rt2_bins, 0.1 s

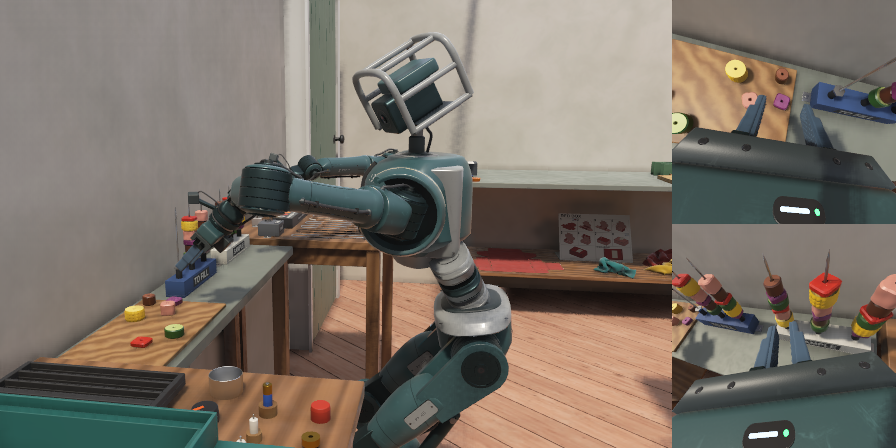R 528 -281 950, 79 35 -50, 41 -91 -1, 16. L 538 172 897, 68 0 -73, 1 -100 0, 49. Base. Camera -26 1418 1264, 17 -96 -21, -99 -17 0

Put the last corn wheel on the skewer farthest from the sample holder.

0 128 128 128 128 128 128 217 139 143 120 128 128 128 142 128 128 128
